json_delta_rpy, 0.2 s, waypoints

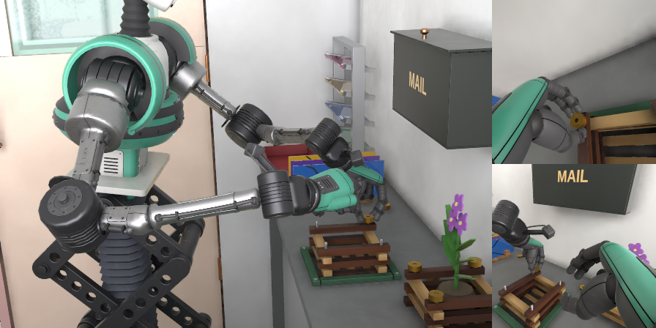R 454 -297 212, 7 70 -71, 84 34 43, 32, tips 15 23 125, 24 71 126, 6 70 125, -10 40 66, -22 39 59. L 547 -51 90, 0 0 -100, -88 -48 0, 21, tips 15 -29 124, 24 -64 126, 6 -65 125, -10 -40 66, -21 -39 60. Base. Camera 402 -1432 641, -8 95 -29, 100 8 -4

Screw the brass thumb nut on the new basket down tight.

{"right": {"position": {"x": 0.1, "y": 0.4, "z": 0.0}, "rotation": {"roll": -0.1, "pitch": 0.4, "yaw": 0.1}, "thumb": {"thumb_x": 0.1, "thumb_y": 0.1, "thumb_z": 0.0}, "index": {"index_x": 0.0, "index_y": 0.2, "index_z": 0.0}, "middle": {"middle_x": 0.0, "middle_y": -0.4, "middle_z": 0.0}, "ring": {"ring_x": 0.0, "ring_y": -0.2, "ring_z": -0.7}, "little": {"little_x": 0.2, "little_y": 0.0, "little_z": 0.0}}, "left": {"position": {"x": -0.3, "y": 0.2, "z": -0.5}, "rotation": {"roll": 0.0, "pitch": 0.0, "yaw": -18.3}, "grip": 0.05, "thumb": {"thumb_x": 0.0, "thumb_y": -7.2, "thumb_z": -2.0}, "index": {"index_x": -0.5, "index_y": 2.1, "index_z": -1.0}, "middle": {"middle_x": 0.0, "middle_y": 4.7, "middle_z": -0.8}, "ring": {"ring_x": 0.0, "ring_y": 0.0, "ring_z": -4.6}, "little": {"little_x": 0.9, "little_y": -0.5, "little_z": -4.2}}, "base": {"forward": -0.4, "left": -0.3, "turn_left": 0.0}}
